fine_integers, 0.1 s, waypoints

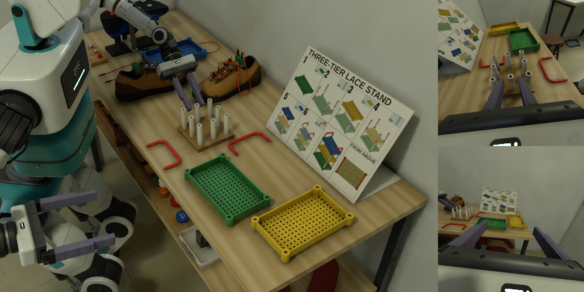R 283 -387 224, 86 48 -16, 49 -87 1, 128. L 423 237 81, 46 -66 -59, -82 -57 0, 38. Camera 577 -1042 979, -5 77 -64, 100 5 -1
28252,-38672,22438,-21042,-5636,-17888,12800,42260,23721,8113,21969,-11566,11109,3772

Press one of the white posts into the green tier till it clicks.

28329,-38620,22430,-21095,-5556,-17931,12800,43138,22326,6453,21977,-11580,11175,3772
